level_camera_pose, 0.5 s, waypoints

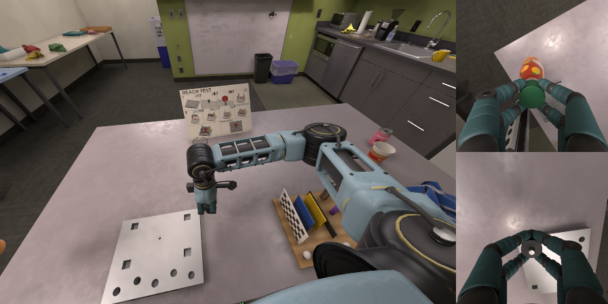R -63 517 265, 1 100 0, 4 0 -100, 2, tips 19 -9 129, 19 9 129, -19 10 130, -19 -11 130. L -611 279 109, 0 100 0, 28 0 96, 16, tips 19 16 130, 19 -16 130, -19 -13 130, -19 12 130. Base. Camera 1425, 0 71 71, 100 0 0
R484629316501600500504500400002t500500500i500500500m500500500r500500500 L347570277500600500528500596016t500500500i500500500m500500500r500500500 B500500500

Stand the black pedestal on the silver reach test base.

R441638302500600500547500412000t499509496i500485493m500484493r500517492 L347569277500600500528500596000t499475487i505537475m505527484r505471483
